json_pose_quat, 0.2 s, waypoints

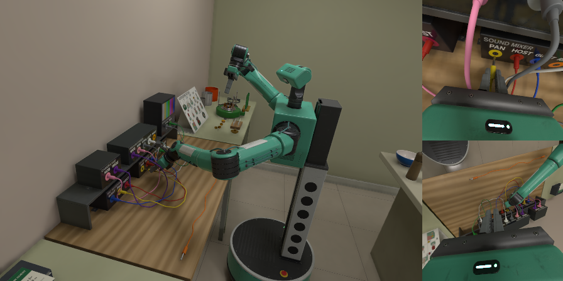R 410 92 453, 15 34 -93, 0 94 35, 5. L 710 355 50, 71 1 -71, 2 -100 0, 12. Base. Camera 157 1436 785, 21 -89 -42, -96 -26 8
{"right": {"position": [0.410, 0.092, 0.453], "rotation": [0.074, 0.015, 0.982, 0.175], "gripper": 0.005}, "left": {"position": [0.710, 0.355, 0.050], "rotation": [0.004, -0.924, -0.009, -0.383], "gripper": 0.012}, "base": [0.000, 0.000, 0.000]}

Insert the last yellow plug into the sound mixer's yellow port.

{"right": {"position": [0.410, 0.092, 0.452], "gripper": 0.008}, "left": {"position": [0.712, 0.354, 0.049], "gripper": 0.000}}
